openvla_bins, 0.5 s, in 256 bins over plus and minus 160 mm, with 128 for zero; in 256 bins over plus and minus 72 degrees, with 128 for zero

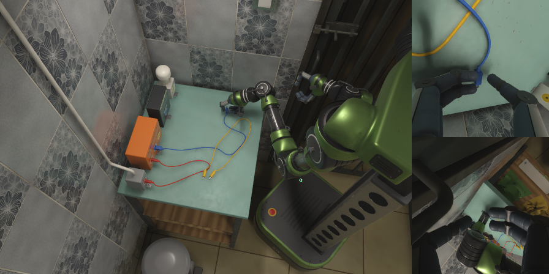R 393 -208 1456, -59 4 81, 31 93 18, 24, tips 0 -21 130, 12 20 130, -12 20 130. L 104 -129 1588, -36 33 87, -93 -15 -33, 15, tips 0 20 146, 12 -12 130, -12 -12 131. Base. Camera 2156, -2 -46 -89

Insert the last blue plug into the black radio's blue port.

128 128 128 128 128 128 49 128 128 128 128 128 128 128 128 128 128 134 138 128 128 128 31 128 128 128 128 128 128 128 128 128 128 128 128
